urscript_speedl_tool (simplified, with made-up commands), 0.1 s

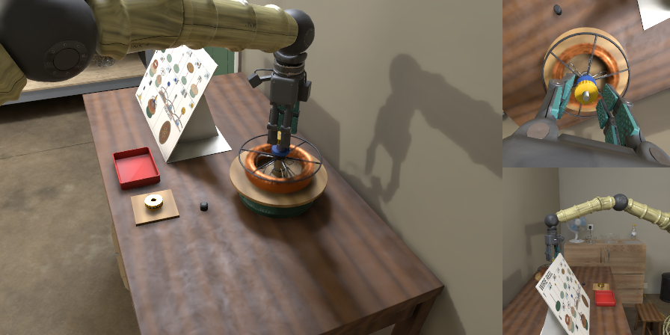R 93 515 826, 0 100 0, 33 -1 94, 50. Camera 697, 2 60 80, 100 -4 0

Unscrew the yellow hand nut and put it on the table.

speedl(in_tool([0.001, 0.000, -0.007, -0.03, -0.02, 1.91]), a=5)
rq_move(140)
